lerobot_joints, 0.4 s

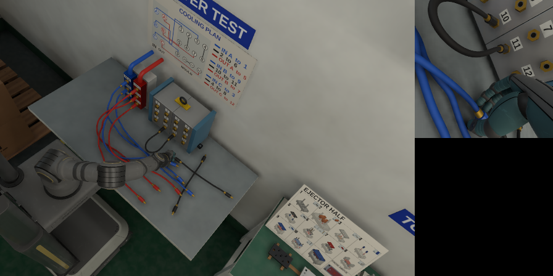R joints 74 58 44 108 40 -5 -117, 483 -219 13, 10 -22 -97, 96 29 3, 23, tips 13 21 105, 18 57 105, 3 57 105. Torso joints 576. Base. Camera -93 -582 1392, 50 19 -84, 61 -77 19
{"j1.pos": 74.0, "j2.pos": 57.5, "j3.pos": 43.7, "j4.pos": 108.3, "j5.pos": 39.6, "j6.pos": -4.7, "j7.pos": -116.9, "grip.pos": 29, "thumb_x.pos": 12.7, "thumb_y.pos": 21.5, "thumb_z.pos": 104.6, "index_x.pos": 18.0, "index_y.pos": 57.3, "index_z.pos": 105.1, "middle_x.pos": 3.3, "middle_y.pos": 57.3, "middle_z.pos": 105.0, "t1.pos": 575.7, "forward.pos": 0.0, "left.pos": 0.0, "turn_left.pos": 0.0}

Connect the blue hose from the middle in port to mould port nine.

{"j1.pos": 74.0, "j2.pos": 57.7, "j3.pos": 43.6, "j4.pos": 108.2, "j5.pos": 39.6, "j6.pos": -4.7, "j7.pos": -117.0, "grip.pos": 14, "thumb_x.pos": 12.7, "thumb_y.pos": 27.5, "thumb_z.pos": 104.6, "index_x.pos": 18.0, "index_y.pos": 51.8, "index_z.pos": 105.2, "middle_x.pos": 3.3, "middle_y.pos": 50.6, "middle_z.pos": 105.1, "t1.pos": 575.6, "forward.pos": 0.1, "left.pos": 0.2, "turn_left.pos": 0.0}
